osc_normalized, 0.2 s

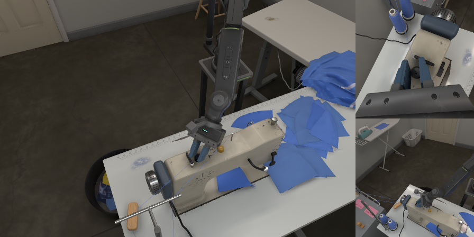R 356 431 254, 57 38 -73, 55 -83 0, 20. Camera 571 818 973, -23 -59 -77, -92 39 -2

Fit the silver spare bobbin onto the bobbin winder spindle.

[0.000, 0.000, 0.000, 0.000, 0.000, 0.000, 0.26]
